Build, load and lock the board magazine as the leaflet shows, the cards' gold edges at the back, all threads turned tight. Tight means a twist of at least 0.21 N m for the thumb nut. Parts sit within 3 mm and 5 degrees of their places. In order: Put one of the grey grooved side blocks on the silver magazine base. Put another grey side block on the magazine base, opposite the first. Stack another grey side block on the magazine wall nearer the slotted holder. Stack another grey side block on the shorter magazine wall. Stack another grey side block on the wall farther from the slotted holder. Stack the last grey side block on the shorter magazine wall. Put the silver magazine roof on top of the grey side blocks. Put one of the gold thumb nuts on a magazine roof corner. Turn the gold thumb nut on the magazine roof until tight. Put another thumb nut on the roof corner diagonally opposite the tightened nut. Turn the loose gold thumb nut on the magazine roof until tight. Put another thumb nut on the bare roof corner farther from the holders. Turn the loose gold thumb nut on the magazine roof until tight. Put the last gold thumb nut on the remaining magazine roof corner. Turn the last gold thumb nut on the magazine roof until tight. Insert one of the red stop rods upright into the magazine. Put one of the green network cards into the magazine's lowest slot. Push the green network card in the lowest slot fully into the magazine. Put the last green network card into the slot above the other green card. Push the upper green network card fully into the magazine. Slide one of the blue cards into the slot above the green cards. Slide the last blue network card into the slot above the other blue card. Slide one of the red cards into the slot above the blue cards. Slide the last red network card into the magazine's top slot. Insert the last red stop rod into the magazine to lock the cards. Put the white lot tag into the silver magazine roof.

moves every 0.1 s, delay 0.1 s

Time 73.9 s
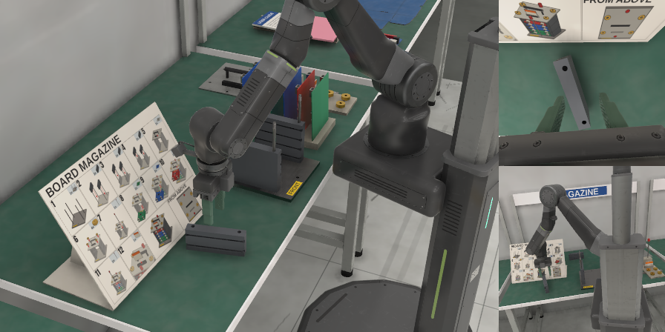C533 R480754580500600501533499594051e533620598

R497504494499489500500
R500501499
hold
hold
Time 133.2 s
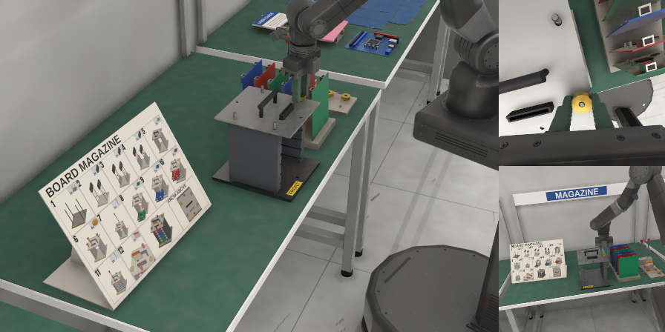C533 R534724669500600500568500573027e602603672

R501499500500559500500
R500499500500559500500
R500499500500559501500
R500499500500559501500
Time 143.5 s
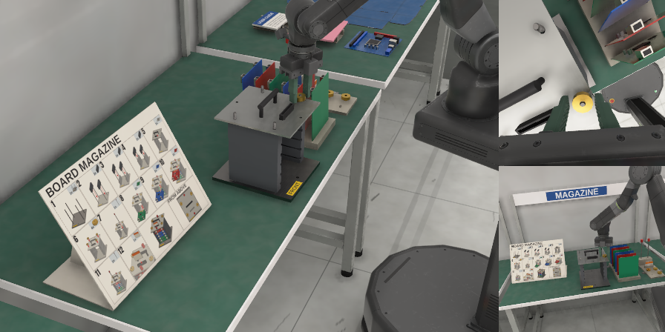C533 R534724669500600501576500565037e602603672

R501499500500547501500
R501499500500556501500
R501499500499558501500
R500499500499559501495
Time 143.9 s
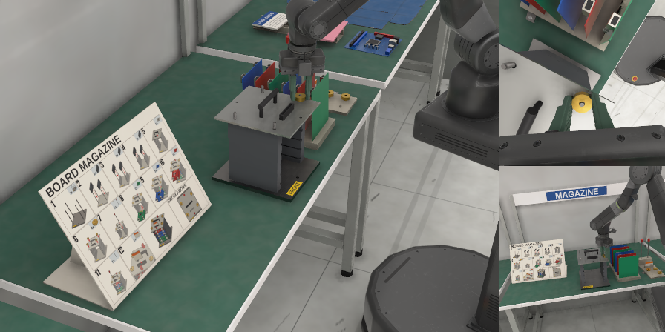C533 R534724669500600501600500502027e602603672

R500499500500559500500
R500499500500559500500
R500499500500559501500
R500499500500559501500
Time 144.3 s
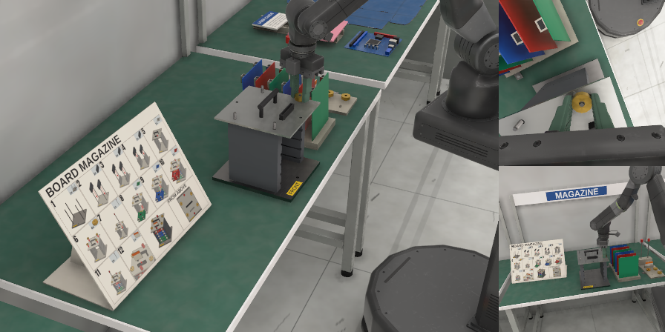C533 R534724669500600500563500422027e602603672

R500499500500559501500
R500499500500559501500
R500499500500559501500
R500499500500559501500
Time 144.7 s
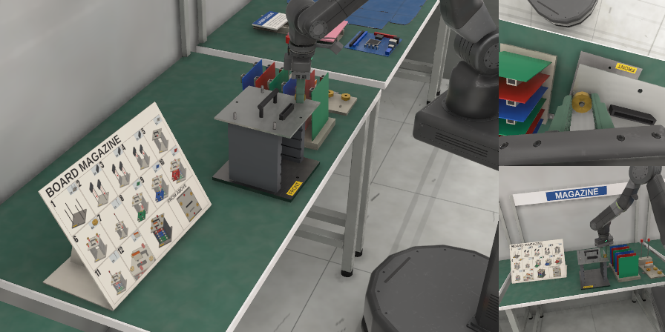C533 R534724669500600500478500402027e602603672

R500499500500558501500
R500499500500558501500
R500499501500559501500
R500499501500559501500
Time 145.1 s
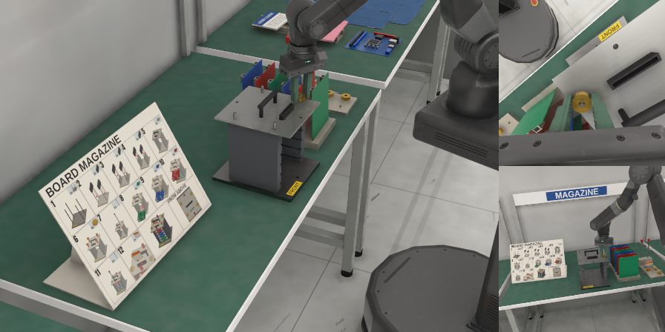C533 R534725669500600500410500456027e602603672

R500499501500559501500
R500498501500559501500
R500498501500559501500
R501498501500559501500
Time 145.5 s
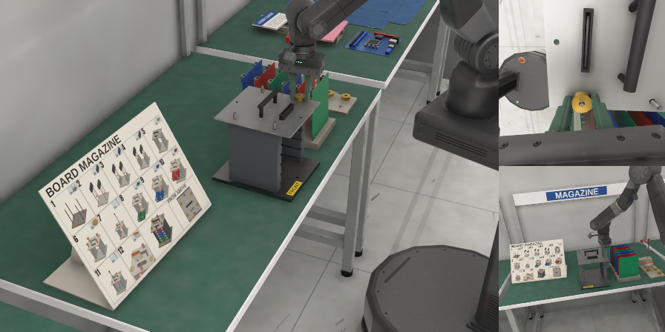C533 R534725669500600500410500543027e602603672

R501498500500555501500
R501498500500534500500
hold
hold
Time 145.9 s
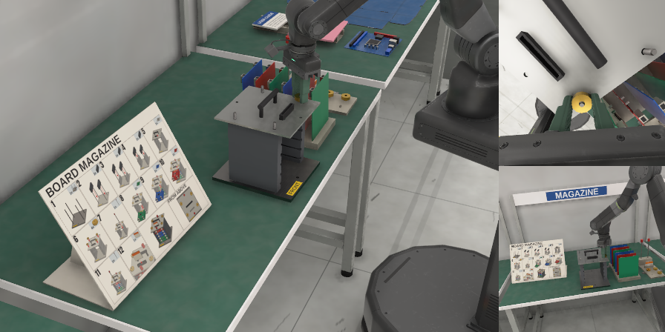C533 R534725669500600500453500588027e602603672

hold
hold
hold
R501497500
hold
hold
R501497500500500500510
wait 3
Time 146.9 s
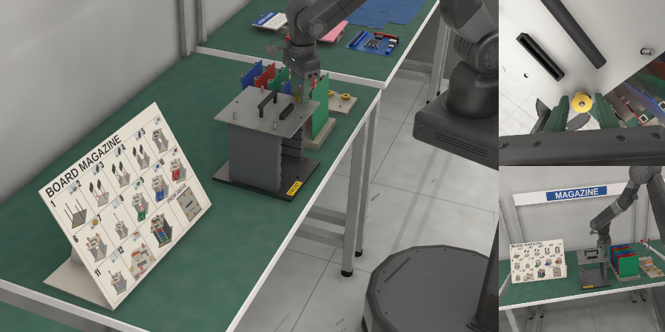C533 R534724669500600500453500588037e602603672

R502500500500489500500
R501500500500468500500
R501499500500453500500
R501499501500449500500
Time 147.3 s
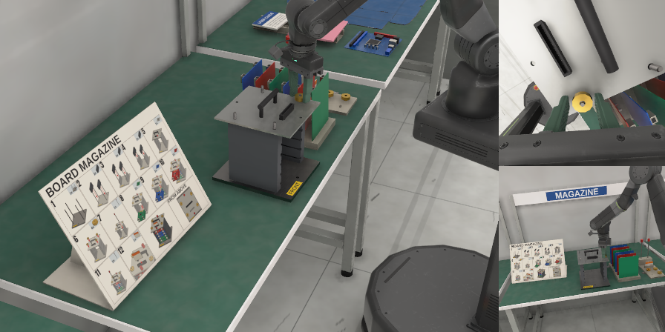C533 R534724669500600500427500569037e602603672

R501500501500449500500
R501500501500449500500
R501499500500449500500
R501499500500449500500
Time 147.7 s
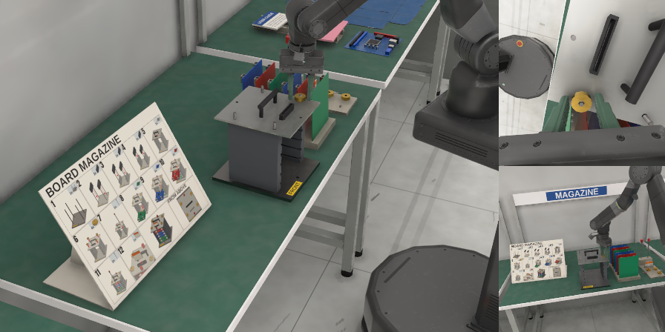C533 R534724669500600500400500497037e602603672

R501499500500460500500
R501499501500481500500
hold
hold
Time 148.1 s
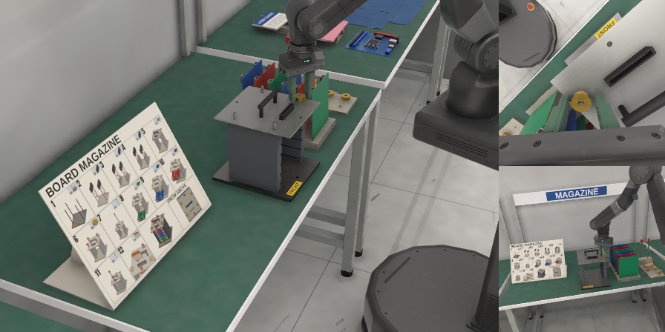C533 R534724669500600500412500453037e602603672

R501500500500501500486
hold
hold
hold
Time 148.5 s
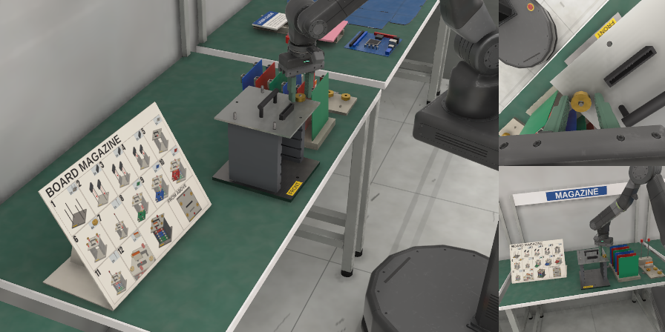C533 R534724669500600500411500454035e602603672

hold
hold
R500499500500511501495
R500499500500532501500
R500499500500547501500
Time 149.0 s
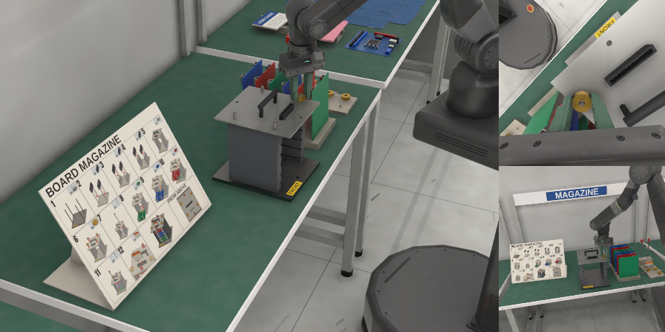C533 R534724669500600501409501460027e602603672

R501499500500552501500
R501499500500553501500
R501499500500553501500
R501499500500541501500
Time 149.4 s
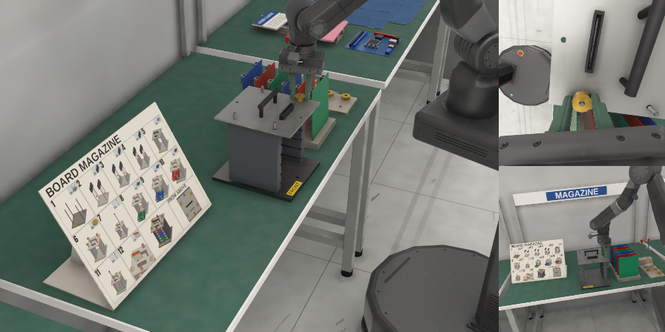C533 R534724669500600500405500532028e602603672

R502499501500520500500
R502499501500506500500
hold
R502499500500501500504
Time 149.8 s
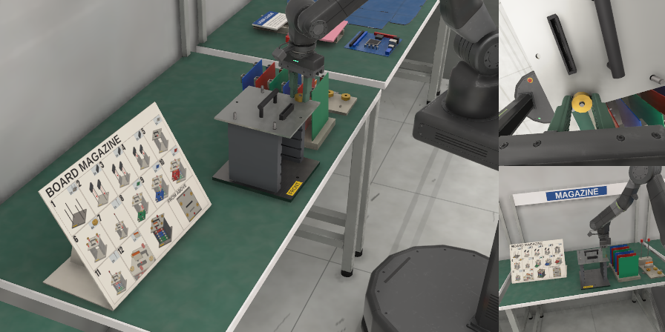C533 R534724669500600500423500564029e603603672

hold
hold
R502499500500500500513
hold
hold
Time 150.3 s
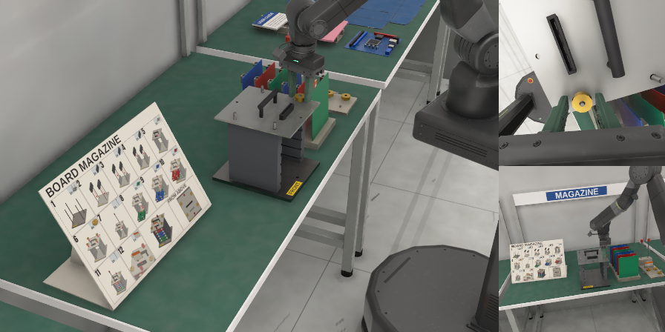C533 R534724669500600500424500565042e603603672

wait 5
R500500501
hold
R501500501
hold
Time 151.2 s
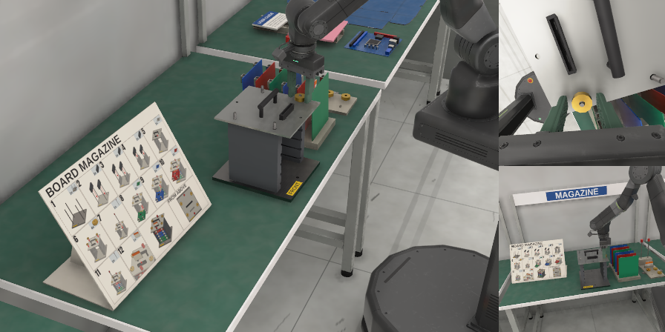C533 R534724669500600500424500565042e602603672

hold
R501492501
R502485501
R505485505500498500500
R509488512500495500500
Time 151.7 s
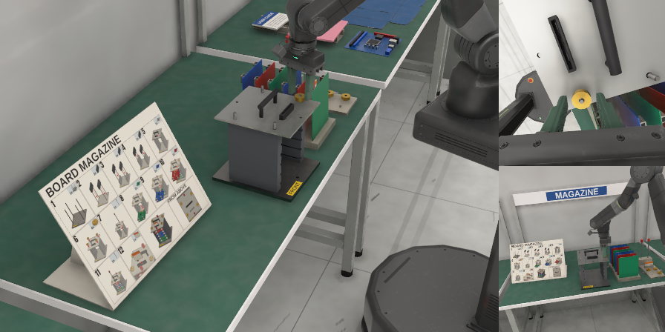C533 R534721669500600500424500565042e604602673

R516491523500492500500
R523493533500488500500
R529493542500484500500
R534493549500482500500
